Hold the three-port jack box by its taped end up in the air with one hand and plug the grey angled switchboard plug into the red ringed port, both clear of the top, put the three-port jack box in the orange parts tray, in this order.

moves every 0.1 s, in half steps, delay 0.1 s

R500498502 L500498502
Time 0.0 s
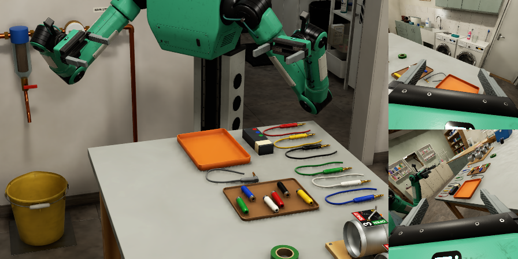C525 R424659736587507451452536420110e381707839 L556652704433507426426503568110e610720800

L498504496502496500500
L493512483506492499490
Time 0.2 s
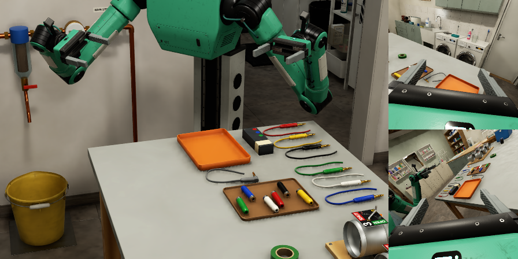C525 R424659736587507451452536420110e381707839 L556652704433507426426502567110e610720800

R500498504 L489522469510488497500
L488530457512482495489
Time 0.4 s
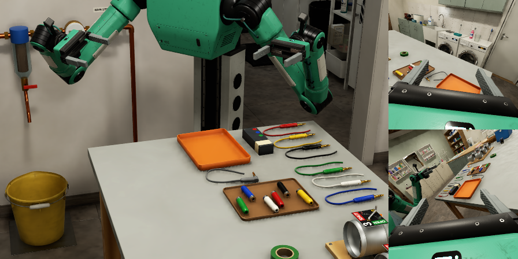C525 R424659736587507451452536420110e381707839 L555654701436510424424501565100e611720799

L485538446516478495500
L481542440520474496490
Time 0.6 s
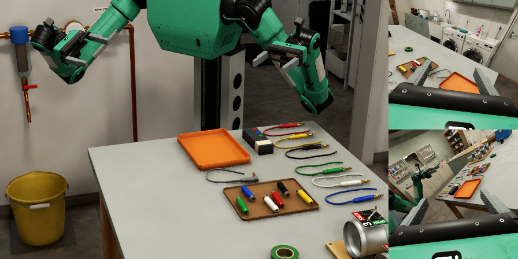C525 R424659736587507451452536420110e381707839 L553658696442515420419499559089e611719796

L481546436521472494500
L481548436521472494489
